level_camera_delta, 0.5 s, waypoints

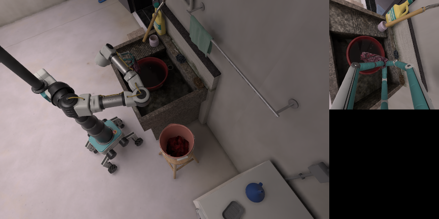R -337 1136 956, 44 71 54, 90 -35 -26, 2, tips 0 -7 198, 6 5 200, -6 5 198. Base. Camera 2230, -8 90 42, 100 9 0

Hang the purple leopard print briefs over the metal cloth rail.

R501500499499500500568t500538480i452471466m546472468 B429362515
